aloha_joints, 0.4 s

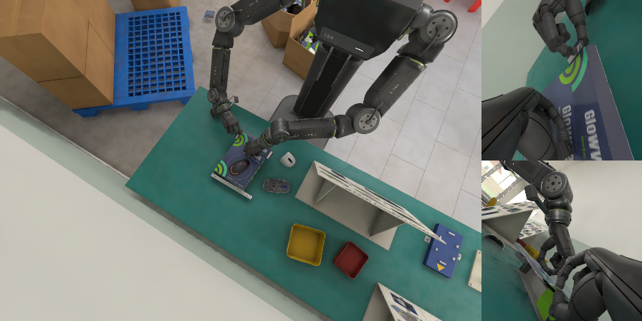R joints 35 54 -73 72 10 42 43, 518 -215 830, 40 59 -70, 39 58 72, 0, tips 15 31 91, 19 43 91, 6 38 53, -8 34 48, -18 34 43. L joints 50 0 -71 63 30 -47 -5, 569 -119 823, 31 15 -94, -44 90 0, 0, tips 15 -32 89, 17 -40 89, 5 -38 53, -8 -36 47, -19 -35 43. Torso joints 765. Base. Camera 868 10 1776, -26 -16 -95, -51 86 -1
[0.872, -0.002, -1.246, 1.099, 0.525, -0.819, -0.095, 0.00, 0.015, -0.032, 0.089, 0.017, -0.040, 0.089, 0.005, -0.038, 0.053, -0.008, -0.036, 0.047, -0.019, -0.035, 0.043, 0.616, 0.934, -1.269, 1.262, 0.175, 0.740, 0.752, 0.00, 0.015, 0.031, 0.091, 0.019, 0.043, 0.091, 0.006, 0.038, 0.053, -0.008, 0.034, 0.048, -0.018, 0.034, 0.043, 0.765, 0.000, 0.000, 0.000]

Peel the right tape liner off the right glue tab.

[0.866, -0.010, -1.250, 1.072, 0.521, -0.802, -0.098, 0.00, 0.016, -0.040, 0.086, 0.018, -0.034, 0.086, 0.005, -0.038, 0.053, -0.009, -0.036, 0.047, -0.019, -0.035, 0.043, 0.620, 0.950, -1.272, 1.237, 0.170, 0.778, 0.767, 0.00, 0.016, 0.039, 0.086, 0.017, 0.036, 0.087, 0.006, 0.038, 0.054, -0.008, 0.035, 0.047, -0.018, 0.034, 0.043, 0.764, 0.000, 0.000, 0.000]
